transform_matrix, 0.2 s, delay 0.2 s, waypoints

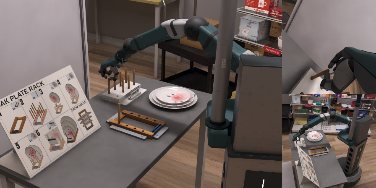R 422 663 103, 11 4 -99, 40 91 8, 6, tips 18 31 106, 18 62 108, 6 43 74. Base. Camera -1357 308 939, 89 10 -45, 11 -99 0
matrix: -0.911 0.398 0.110 0.422 0.404 0.914 0.039 0.663 -0.085 0.080 -0.993 0.103; gripper: 0.006; thumb: 0.018 0.031 0.106; index: 0.018 0.062 0.108; middle: 0.006 0.043 0.074
base: 0.000 0.000 0.000

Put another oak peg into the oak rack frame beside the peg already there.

matrix: -0.911 0.398 0.110 0.422 0.404 0.914 0.038 0.664 -0.086 0.080 -0.993 0.093; gripper: 0.002; thumb: 0.018 0.034 0.106; index: 0.019 0.055 0.108
